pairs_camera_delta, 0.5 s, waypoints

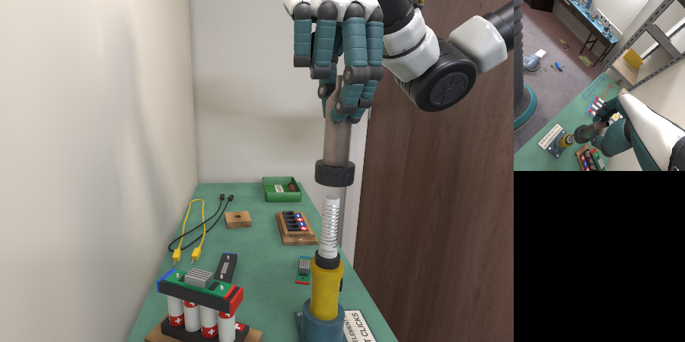R 81 -64 305, -1 96 26, 21 26 -94, 17, tips 15 31 124, 23 63 125, 7 63 125, -11 43 56, -22 42 51. Base. Camera 1103, 1 -96 -27

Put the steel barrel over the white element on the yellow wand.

position x=-1 y=+60 z=+17 rotation rx=-1.0 ry=-10.0 rz=-2.6 grip=-15 thumb thumb_x=+2 thumb_y=+21 thumb_z=-7 index index_x=-1 index_y=-11 index_z=-3 middle middle_x=-1 middle_y=-9 middle_z=-4 ring ring_x=+0 ring_y=+0 ring_z=+0 little little_x=+1 little_y=-1 little_z=+0 | base forward=+0 left=+0 turn_left=+0.0
